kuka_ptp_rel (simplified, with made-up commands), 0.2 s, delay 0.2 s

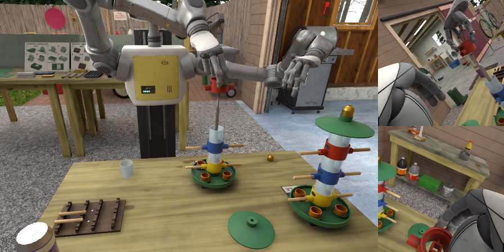R joints 130 34 -96 106 85 -61 113, 594 157 361, 4 26 -96, 100 -5 3, 45, tips 13 18 134, 26 79 136, 7 79 135, -11 47 60. L joints 15 78 22 106 123 -68 -29, 552 434 312, 29 -40 -87, -51 70 -50, 66, tips 12 -10 134, 25 -92 136, 7 -92 135, -11 -44 72. Torso joints 573. Base. Camera 1238 -65 513, -89 19 -41, 20 98 1

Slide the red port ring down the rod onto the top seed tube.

R: PTP_REL {A1 -0.05, A2 -0.81, A3 -0.43, A4 -0.48, A5 0.71, A6 -0.48, A7 -0.40}
R: GRIP(30.6)
L: GRIP(66.2)
